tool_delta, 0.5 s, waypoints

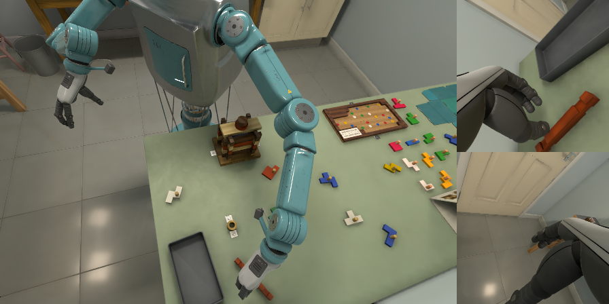R -411 593 488, 1 100 1, -57 1 -82, 96, tips 15 -12 123, 24 105 124, 6 106 125. L 132 693 19, 19 96 -20, 72 0 69, 26, tips 15 -26 125, 24 -67 125, 6 -67 125. Base. Camera 761, 8 85 52, 100 -10 0

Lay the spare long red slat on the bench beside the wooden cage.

R485492470i500500500 L506511536499499497499t500500500i500500500m500500500 B500500500
